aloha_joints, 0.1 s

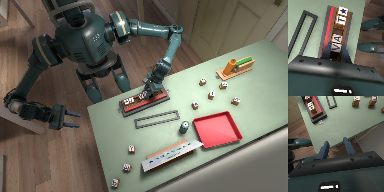R joints 48 54 -30 112 -84 83 -28, 453 -178 139, 19 64 -74, 96 -28 1, 45. L joints 67 66 -64 111 -74 76 -49, 417 205 76, 0 -53 -85, -100 1 0, 28. Torso joints 403. Base. Camera 871 63 884, -48 14 -87, 39 92 -7
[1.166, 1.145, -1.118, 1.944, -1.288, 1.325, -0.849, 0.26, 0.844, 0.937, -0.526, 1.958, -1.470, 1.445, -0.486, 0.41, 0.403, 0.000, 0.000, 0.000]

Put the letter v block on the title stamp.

[1.154, 1.146, -1.122, 1.941, -1.295, 1.314, -0.858, 0.19, 0.844, 0.937, -0.526, 1.958, -1.470, 1.445, -0.486, 0.41, 0.403, 0.000, 0.000, 0.000]
